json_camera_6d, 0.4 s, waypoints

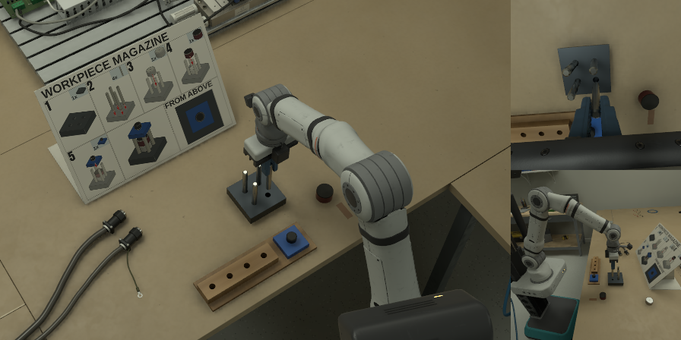R 31 -6 1874, -2 55 83, 82 -47 33, 11. Camera 1702, 2 -55 -84
{"arm": {"position": [0.031, -0.006, 1.874], "rotation": [-0.570, -0.693, 0.441, 0.821, -0.466, 0.330], "gripper": 0.011}}

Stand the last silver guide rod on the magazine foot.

{"arm": {"position": [0.031, 0.001, 1.884], "rotation": [-0.570, -0.693, 0.441, 0.821, -0.466, 0.330], "gripper": 0.000}}
